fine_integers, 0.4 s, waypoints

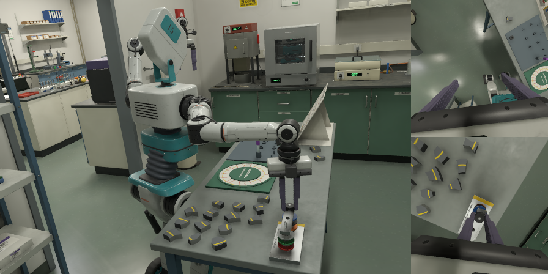R -84 -741 931, -1 0 -100, 64 -77 -1, 28. L 437 242 1278, 0 0 -100, 0 -100 0, 128. Base. Camera -918 -1236 1519, 66 67 -32, 69 -72 -10
-8353,-74118,93137,-29485,-10653,70,2812,43656,24230,127764,31416,-9,6,12800,0,0,0

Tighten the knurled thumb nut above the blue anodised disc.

-8072,-74141,93230,-31304,-1462,45,1825,43721,24278,127680,31411,-5,4,12800,5,-2,2
